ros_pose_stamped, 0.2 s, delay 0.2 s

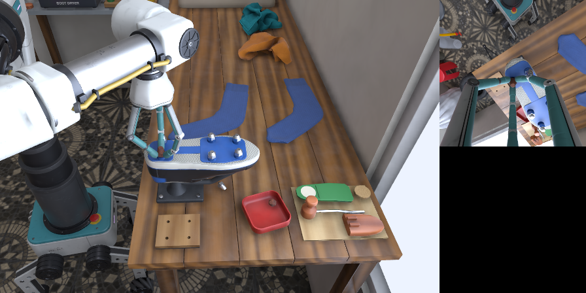R 374 -306 170, 0 0 -100, 94 33 0, 13, tips 0 -12 198, 11 6 199, -12 6 199. Base. Camera 386 -862 710, 16 70 -70, 98 -20 1
pose: {position: {x: 0.3736, y: -0.3061, z: 0.1703}, orientation: {x: -0.578, y: -0.816, z: 0.001, w: 0.002}}
gripper: {position: 0.0128}
thumb: {thumb_x: 0.0000, thumb_y: -0.0123, thumb_z: 0.1985}
index: {index_x: 0.0114, index_y: 0.0059, index_z: 0.1987}
middle: {middle_x: -0.0115, middle_y: 0.0064, middle_z: 0.1989}
base: {forward: 0.0000, left: 0.0000, turn_left: 0.000}

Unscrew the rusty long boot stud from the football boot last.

pose: {position: {x: 0.3732, y: -0.3068, z: 0.1777}, orientation: {x: -0.823, y: -0.568, z: 0.002, w: -0.001}}
gripper: {position: 0.0184}
thumb: {thumb_x: 0.0000, thumb_y: -0.0159, thumb_z: 0.1985}
index: {index_x: 0.0140, index_y: 0.0075, index_z: 0.1984}
middle: {middle_x: -0.0143, middle_y: 0.0081, middle_z: 0.1986}
